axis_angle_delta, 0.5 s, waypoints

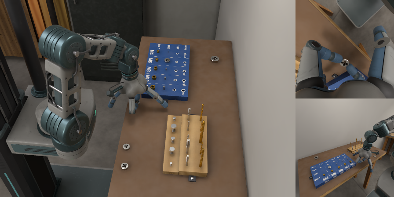R 345 116 11, 11 0 -99, 1 100 1, 20, tips 0 -20 127, 108 0 150, 0 19 127, -111 0 149. Base. Camera 510 -789 980, -9 70 -71, 99 12 -2

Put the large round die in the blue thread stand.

position: 5.9 9.1 3.6; rotation: 0.04 0.27 -0.96 7.7; gripper: 0.6; thumb: 0.0 0.2 -0.2; index: -0.5 0.0 0.4; middle: 0.0 -0.3 -0.2; ring: 0.5 0.0 0.4
base: 0.0 0.0 0.0
